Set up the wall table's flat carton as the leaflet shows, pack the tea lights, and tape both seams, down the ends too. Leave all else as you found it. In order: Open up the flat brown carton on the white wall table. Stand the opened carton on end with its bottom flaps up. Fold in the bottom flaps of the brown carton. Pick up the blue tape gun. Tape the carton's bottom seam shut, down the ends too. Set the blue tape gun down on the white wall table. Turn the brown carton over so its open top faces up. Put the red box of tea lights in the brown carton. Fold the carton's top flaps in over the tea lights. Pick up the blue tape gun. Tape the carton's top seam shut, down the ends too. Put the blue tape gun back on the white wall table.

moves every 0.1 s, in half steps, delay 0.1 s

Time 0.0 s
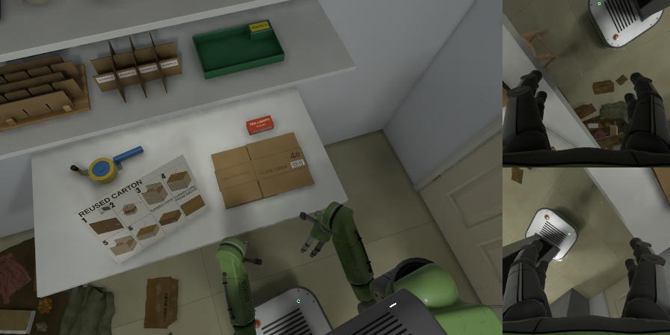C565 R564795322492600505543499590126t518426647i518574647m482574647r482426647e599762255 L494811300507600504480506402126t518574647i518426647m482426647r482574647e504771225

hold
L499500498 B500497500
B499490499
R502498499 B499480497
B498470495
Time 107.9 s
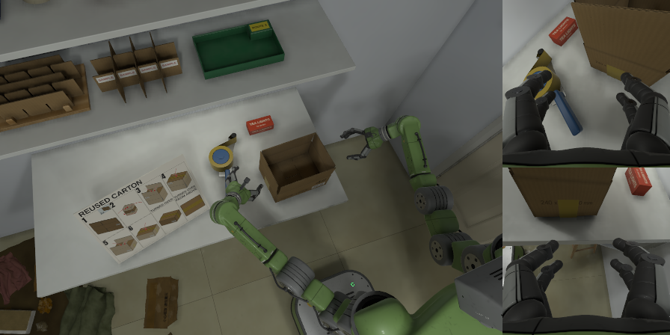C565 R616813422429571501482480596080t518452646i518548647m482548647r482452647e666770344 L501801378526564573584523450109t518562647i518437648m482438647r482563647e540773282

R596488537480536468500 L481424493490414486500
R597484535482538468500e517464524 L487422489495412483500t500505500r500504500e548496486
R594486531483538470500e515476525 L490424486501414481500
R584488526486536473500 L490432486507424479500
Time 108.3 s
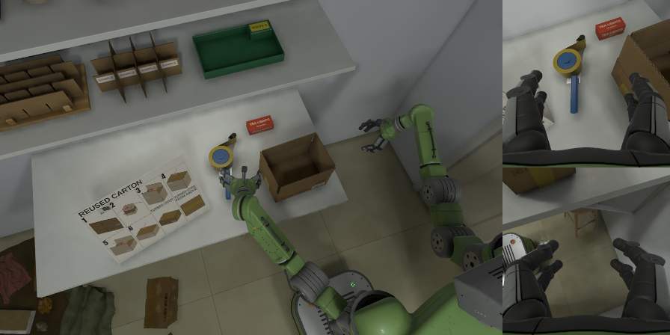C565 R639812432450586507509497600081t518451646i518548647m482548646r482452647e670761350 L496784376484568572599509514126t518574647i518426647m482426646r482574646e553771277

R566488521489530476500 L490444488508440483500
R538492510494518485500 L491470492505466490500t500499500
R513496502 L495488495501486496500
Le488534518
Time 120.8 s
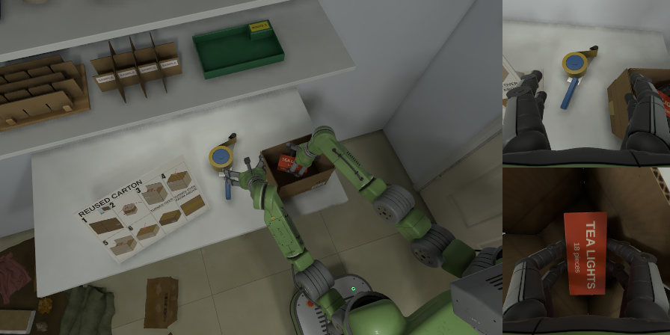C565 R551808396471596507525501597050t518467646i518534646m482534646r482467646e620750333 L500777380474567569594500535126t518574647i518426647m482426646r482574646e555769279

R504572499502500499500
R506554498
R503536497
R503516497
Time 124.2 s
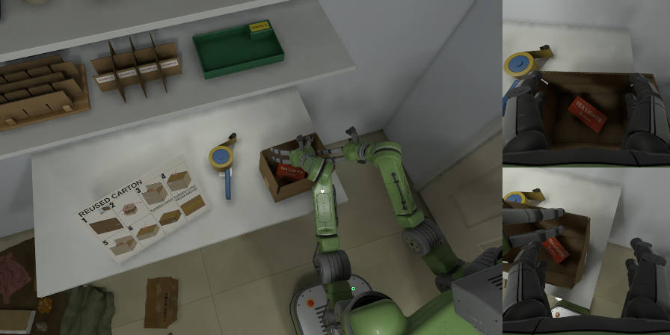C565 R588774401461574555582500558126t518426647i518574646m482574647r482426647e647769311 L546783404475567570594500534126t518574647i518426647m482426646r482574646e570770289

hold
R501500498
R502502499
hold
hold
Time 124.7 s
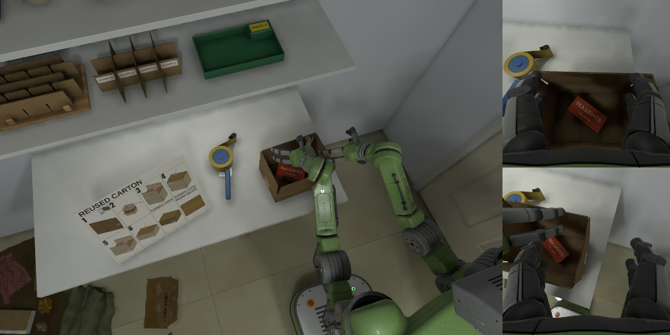C565 R588774401461574555582500558126t518426647i518574646m482574647r482426647e647769311 L546783404475567570594500534126t518574647i518426647m482426646r482574646e570770289

hold
R502524493 L500524500
R502550491 L499548504
R503560489 L496558507
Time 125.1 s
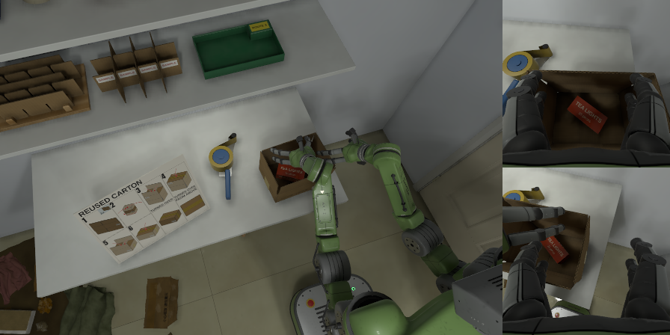C565 R588777400461574555582500558126t518426647i518574646m482574647r482426647e648770311 L546787404475567570594499534126t518574647i518426647m482426646r482574646e570770288

R503546489 L495544512501500502500
R505528488 L494526516
R504512486 L493508521
R504504486 L493498525
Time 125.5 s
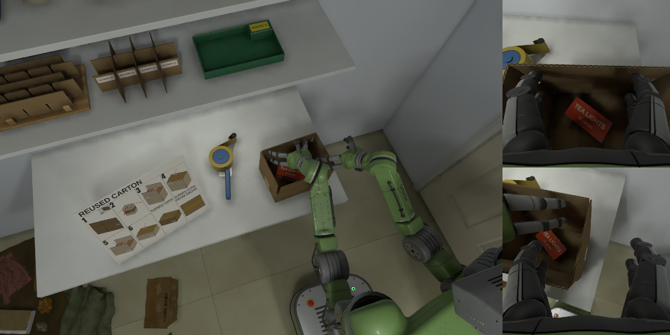C565 R589786398461574555582500558126t518426647i518574646m482574647r482426647e650775306 L544795408474567570594500535126t518574647i518426647m482426646r482574646e570773290

R504500486 L493494521
R500482500 L501480498
R495460512 L509460473t501500500
R494424516 L512428468
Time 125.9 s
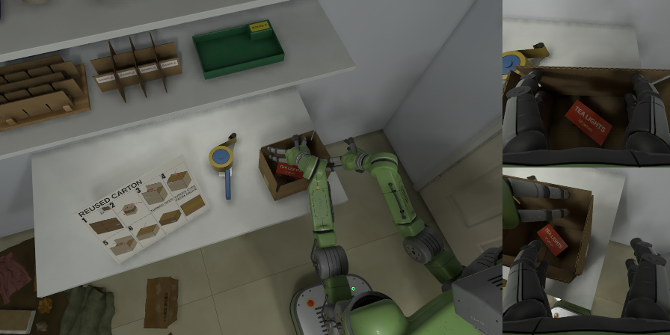C565 R589784398461574555582500558126t518426647i518574646m482574647r482427647e650775306 L544792409474567570594500534126t518574647i518426647m482426646r482574646e569772292

R501408518502500499500 L505408476499502498500
R535434542512502492500e490464524 L484418480498510486500e477470513
R569484568522502483500 L460448476495520474500e455478511
R584530582520500482500 L437472468495520468500
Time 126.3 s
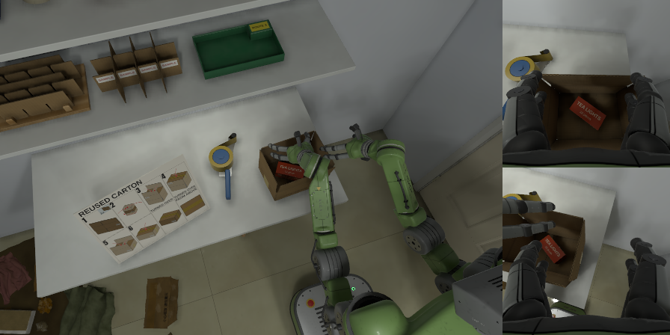C565 R592771405464573559582494557126t518426647i518574646m482574647r482427647e648767312 L543777404481568571595495530126t519574646i518426647m482426646r482574646e568767291

R577556580511494488500 L428484460494514466500
R553578568498482501500e517514516 L431504455490506457500e440482503
R527590551486470510500 L444524456484500451500e440484509
R504588534481466514500 L465538464484496451500
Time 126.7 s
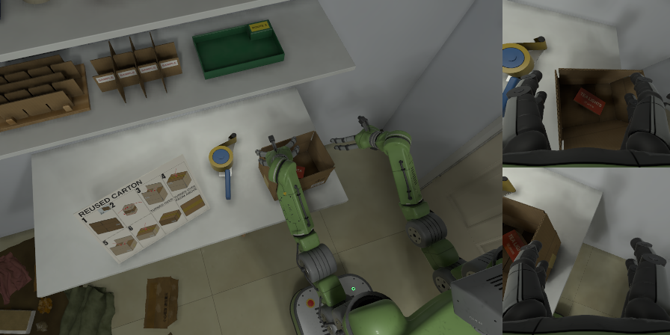C565 R605783420463572559577488563126t518426647i518574646m482574647r482427647e653770317 L530776396507574567593470523126t519574646i518426647m482426646r482574646e557763291

R491574519483468513500e510518551 L486544473485492456500e477490500
R490546507490480507500e504522534 L499530484490494472500
L502508493497498488500
hold
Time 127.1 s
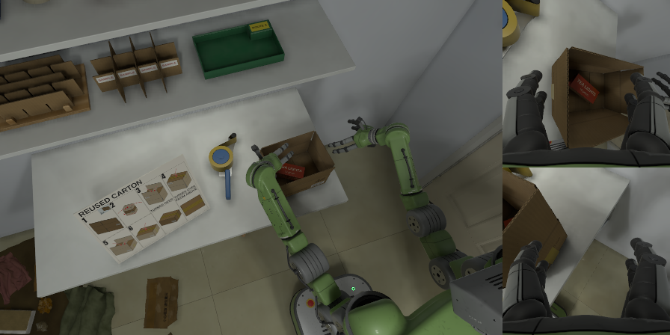C565 R603796424449575543564500577126t518426647i518574646m482574647r482427647e656772326 L527783392523575562581450530126t519574646i518426647m482426646r482574646e550762290

L503498495
hold
hold
L501500502
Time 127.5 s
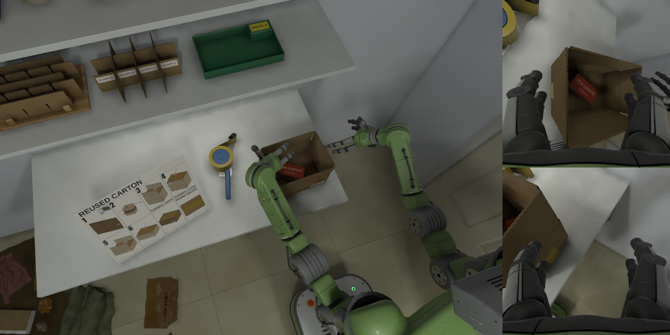C565 R603796424449574543564500577126t518426647i518574646m482574647r482427647e656772326 L527783392524575562581450530126t519574646i518426647m482426646r482574646e550761290

hold
hold
hold
R512454484501512498500 L510480512503498526500
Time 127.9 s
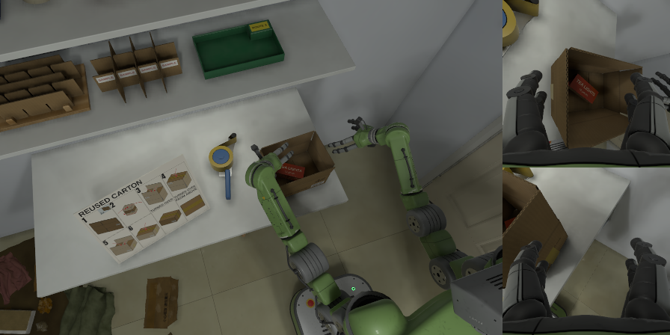C565 R603796424449574543564500577126t518426647i518574646m482574647r482427647e656772326 L527783392524575562581450530126t519574646i518426647m482426646r482574646e550761290

R516412468504520493500 L520464527504498551500
R497392447504518493500 L540460537505496561500
R470408432501512496500 L552472537503496555500
R441430425501510498500 L565492539504494545500
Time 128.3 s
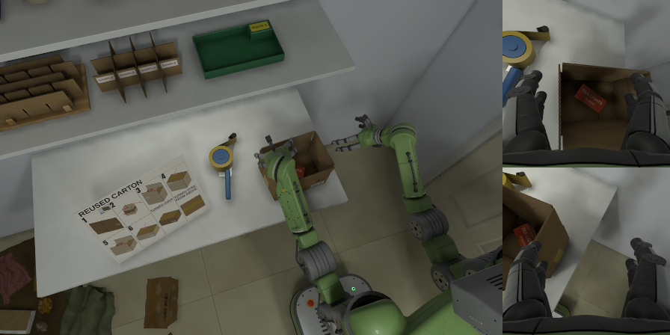C565 R604780417456575550572496570126t518426647i518574646m482574647r482427647e655769321 L531777398498577564592477531126t519574647i518426647m482426646r482574646e556762292

R425452428501514498500 L570508540506494536500
R427474436499518504500 L559520531512494528500
R443492448495520512500 L543524519517494522500
R470524467495514510500 L524540510514496513500
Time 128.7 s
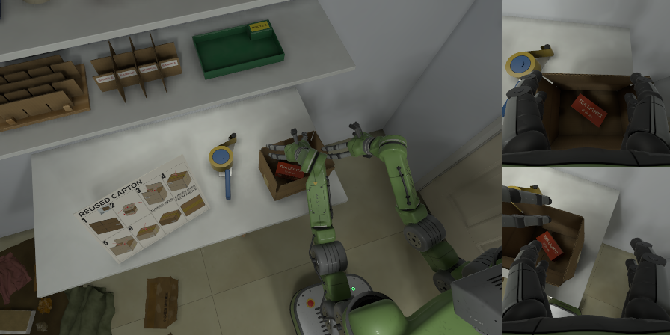C565 R590772403461574554579497561126t518426647i518574646m482574647r482427647e648766314 L543779406477571567594498534126t519574647i518426647m482426646r482574646e567766295

R491550482 L508554506
R504564491 L498564507
R504562493500500500500 L495558510
R505544490 L494540514
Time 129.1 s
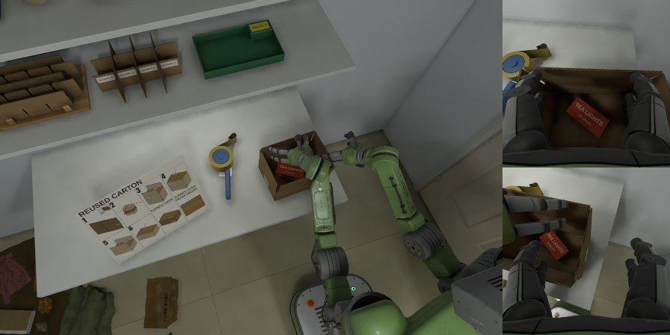C565 R588781400461574554582500558126t518426647i518574646m482574647r482427647e649771309 L545790408474567570594500535126t519574646i518426647m482426646r482574646e570773292

R506522484 L493520519
R507508481 L492504523
R506504484 L492500521
R501496498 L499492502
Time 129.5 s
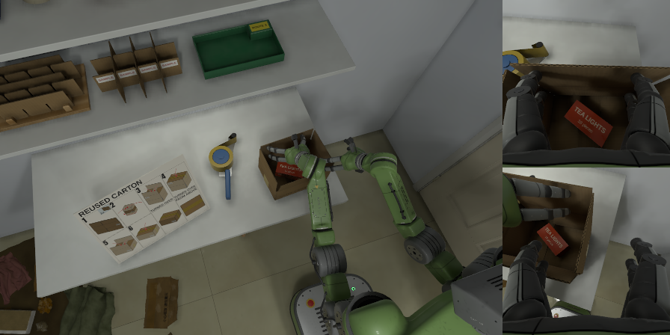C565 R589786397461574555582500558126t518426647i518574646m482574647r482427647e651775305 L543794412474567570594500535126t518574646i518426647m482426646r482574646e569774294

R497484511 L507482481
R494462516r500499499e487482527 L511464472
R495440512e485472529 L510446476e503490495
R496428509e484464530 L507430481e500482506
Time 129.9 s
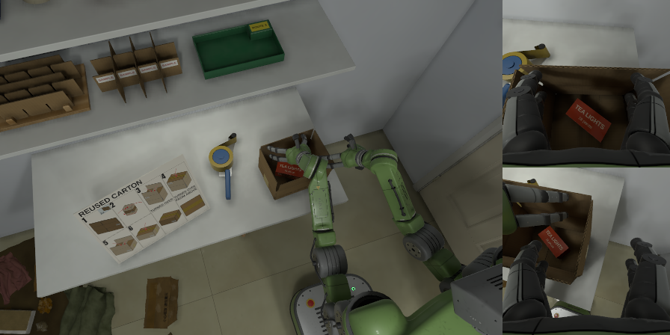C565 R588782399461574555582500558126t518426647i518574646m482574647r482426647e649773307 L544790409474567570594500535126t519574646i518426647m482426646r482574646e569774293

R504430513e486462531 L501428483498502499500e500484508
R534460538505492495500 L476442482489506491500
R566500564508486491500 L449464475482512482500
R583532580507488490500r500500501 L430478468488512472500
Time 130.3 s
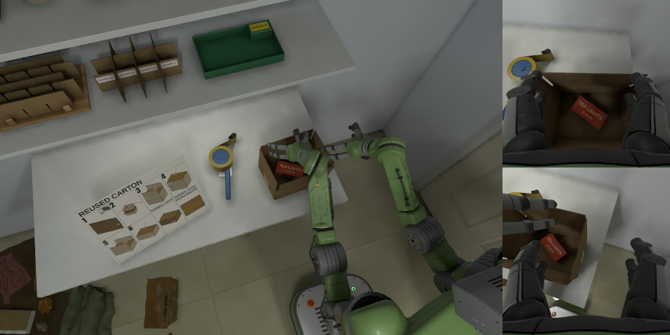C565 R592771405461574555580497560126t518426647i518574646m482574647r482426646e647766313 L541777406479571568595498532126t519574646i518426647m482426646r482574646e568770295

R580550583504494491500 L426490459494508466500
R553574574500490494500 L435504456497502455500
R522590562498482499500r500501500 L451518458495500445500
R498588542496476507500 L472532468492500444500
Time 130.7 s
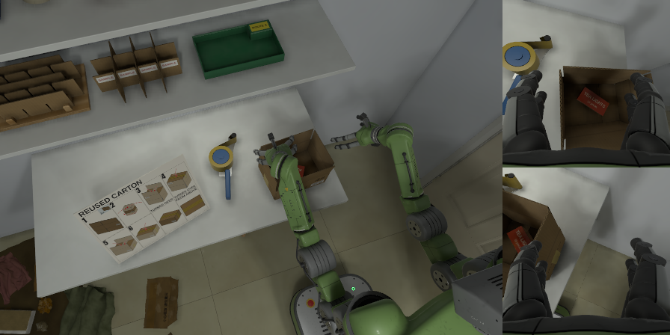C565 R605783422461576552574492567126t518426647i518574646m482574647r482425647e653768322 L529777398502576565592473528126t519574646i518426647m482426646r482574646e557763294

R486570525494474514500 L488536481493500452500
R490540509496484514500 L500524492496500470500
R498514501498494507500
L505498496
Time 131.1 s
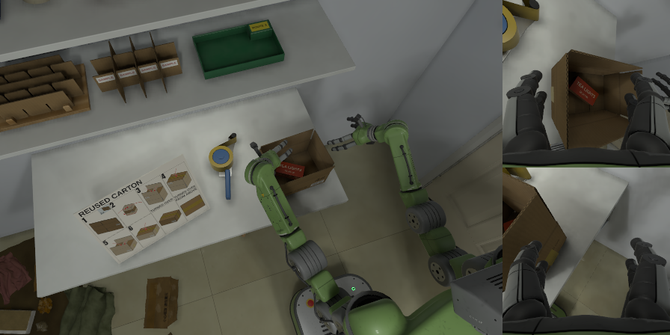C565 R603796427449574543564500576126t518426647i518574646m482574647r482426647e655770328 L526783395523575562581450530126t519574646i518426647m482426646r482574646e549761292

hold
hold
hold
R498500499
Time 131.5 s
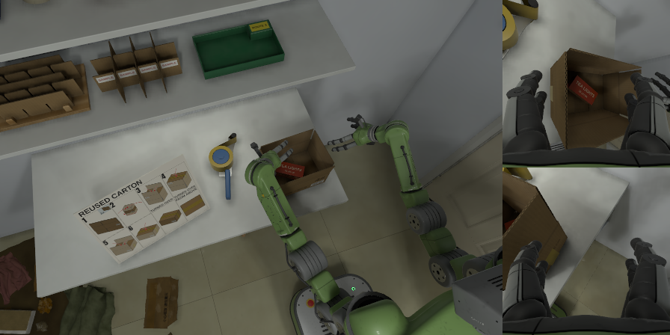C565 R603795426449574543564500577126t518426647i518574646m482574647r482426647e655770328 L527783394523575562581450530126t519574646i518426647m482426646r482574646e549761292

R498500499
hold
hold
R481496491 L522498504498500501500
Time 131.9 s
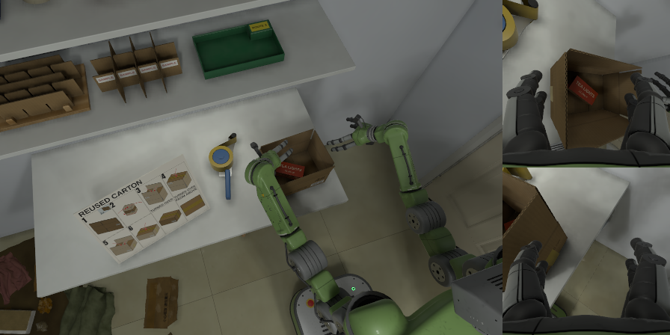C565 R602796426449574543564500577126t518426647i518574646m482574647r482426647e655770328 L527783395523575562581450530126t519574646i518426647m482426646r482574646e549761292

R458496485500498500500 L546498514496502499500
R442494479 L560502520493504498500
R437494476 L558506521491506496500
R434498473 L556518521486508496500
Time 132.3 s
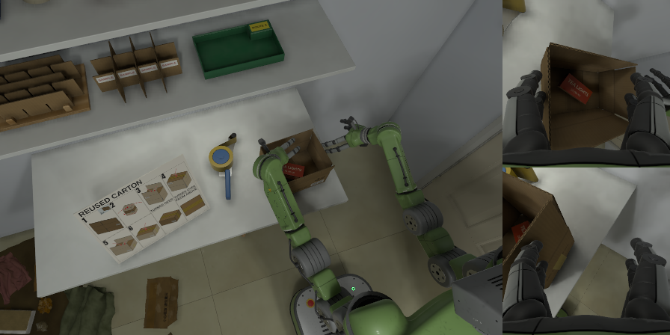C565 R594795424449575542564500577126t518428647i518574646m482574647r482426647e652770327 L535783398525577559581450530126t519574646i518426647m482424646r482574646e552760294

R436508473 L552532521484510494500m500504502
R443526477t501495498 L542550517483510492500m500508503
R453546482t501499499r500493497 L533560513485510490500m500509504
R470562490r500490497e490512495 L519554509490506493500m500510504e497514526
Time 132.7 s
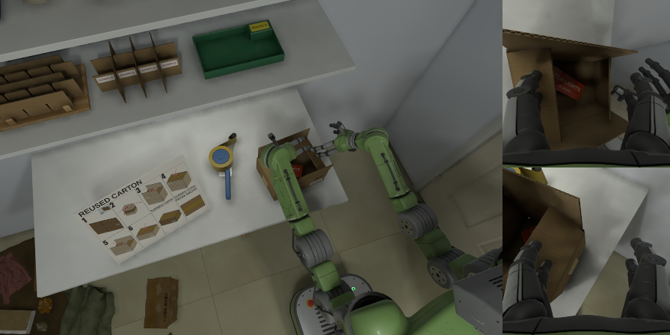C565 R583798419448574542563500577126t518425646i518574646m482574647r482433649e647770325 L545790402531582548582451530126t519574646i518426647m482421644r482574646e553757301

R486558494t500501500r500489496e497506497 L511540503495502495500m500510504e498522515
R506508498r500490497 L506522498497500497500m500510504e500518506
R525454501 L506512498498500501500
R557436511r500498499 L508510500496500509500
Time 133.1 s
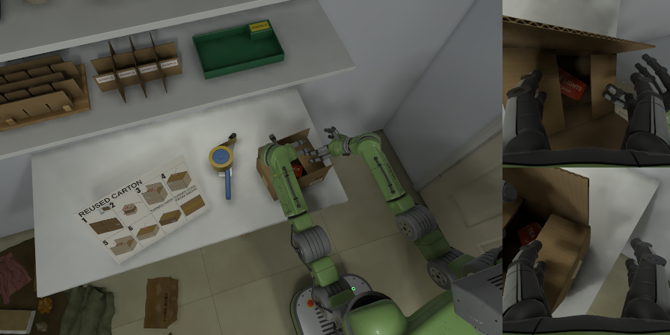C565 R580803419448574542564501577126t519426646i518574646m482574647r482422645e646771324 L546796403533584543582452531126t519574646i518426647m482427647r482574646e553759304

R585450515502500499500r500501500 L513514501495500518500
R596464514505502505500r500503501 L515518502493500525500
R591468505512504513500r500504501 L516520504491500527500
R563468482529508527500 L513522502489500528500m500503501
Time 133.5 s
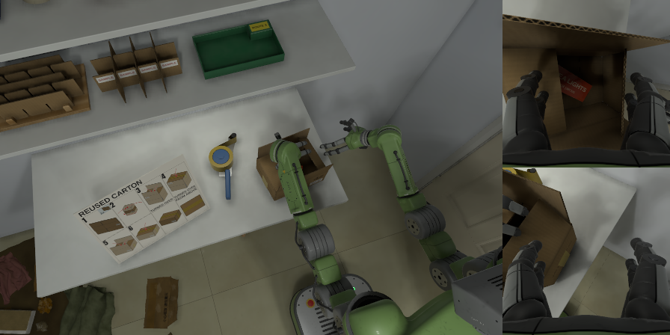C565 R596793421447572545564500577126t519426646i518574646m482574647r482423645e652769324 L548799403521590539588466532126t519574646i518426647m482428647r482575646e556759306

R532462460543510542500r500502501 L511522501491500527500
R513458442553514554500 L508524500491500527500m500502501
R505454438558514558500 L506526498491500527500r500498501
R498460436555514555500 L504526499491498526500m500501501
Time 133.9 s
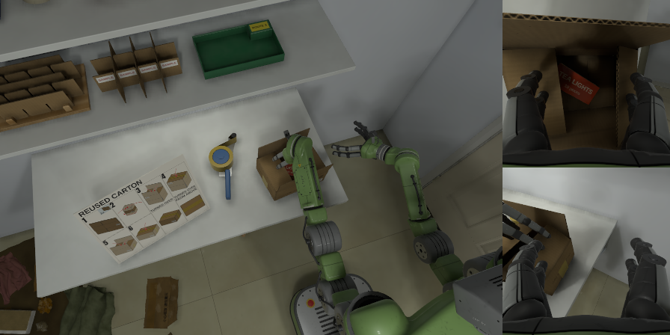C565 R603784414435537566571499571126t519426646i518574646m482574647r482425646e662783305 L550803404503595532593486534126t519574647i518426647m482429648r482576646e562759309

R488466437549512548500 L504526501492498521500
R468480432532510532500 L502522499496500514500m500499500r500496502
R449492431515506516500 L499516498498500507500
R455496451506500507500 Lm500499499
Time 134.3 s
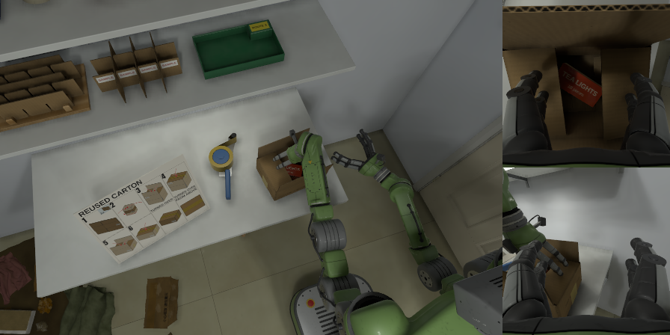C565 R600777401435499576576500565126t519426646i518574646m482574647r482426647e667795285 L551805404491596528594499535126t519574647i518426647m482428648r482575646e566759311

R479498477 Lr500497501
Lm500498499
hold
Lm500498499r500496501
